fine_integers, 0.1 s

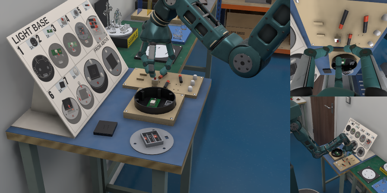R 445 -239 887, 4 19 -98, -71 69 11, 34, tips 0 -26 153, 22 13 152, -21 12 152. Base. Camera 485 824 1424, -1 -86 -51, -100 1 0
44455,-23878,88687,-11605,27891,2495,3353,0,-2556,15260,2171,1253,15237,-2128,1229,15230,0,0,0

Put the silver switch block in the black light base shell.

44454,-24288,88380,-11941,27635,2533,3399,0,-2551,15265,2242,1221,15251,-2173,1239,15244,-11,0,-1
